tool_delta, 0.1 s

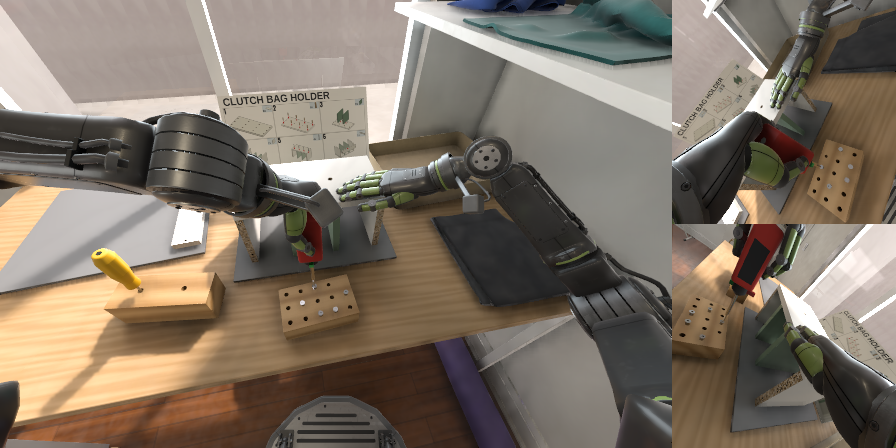R 102 389 382, -23 97 7, -94 -24 23, 30, tips 55 104 74, 27 143 97, 4 154 100, -18 145 97, -40 123 85. L -50 309 262, 1 100 1, -41 1 -91, 30, tips 36 -25 122, 17 -74 125, 3 -66 124, -12 -63 121, -27 -68 109. Base. Head 0 47. Camera 525, 0 73 68, 100 0 0

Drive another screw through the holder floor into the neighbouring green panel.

R503490521514503499485t500500500i499489511m502470524r500497503 L498498506500500500485t496472490i502518496m500505498r500499500l500500500 B500500500 E499500
